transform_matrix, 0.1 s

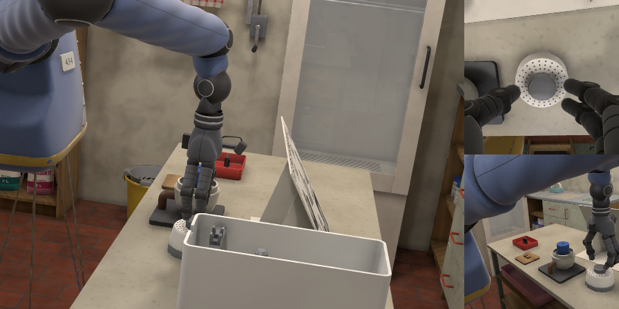R 528 -348 886, 0 0 -100, -13 -99 0, 59, tips 0 -41 177, 15 40 178, -15 40 178. Camera 624 -1886 1493, -2 95 -30, 99 6 11
matrix: 0.992 -0.127 -0.003 0.528 -0.127 -0.992 -0.003 -0.348 -0.002 0.003 -1.000 0.886; gripper: 0.059; thumb: 0.000 -0.041 0.177; index: 0.015 0.040 0.178; middle: -0.015 0.040 0.178

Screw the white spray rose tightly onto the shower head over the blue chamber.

matrix: 0.992 -0.128 -0.002 0.528 -0.128 -0.992 -0.004 -0.348 -0.001 0.005 -1.000 0.883; thumb: 0.000 -0.042 0.177; index: 0.015 0.041 0.179; middle: -0.015 0.041 0.178
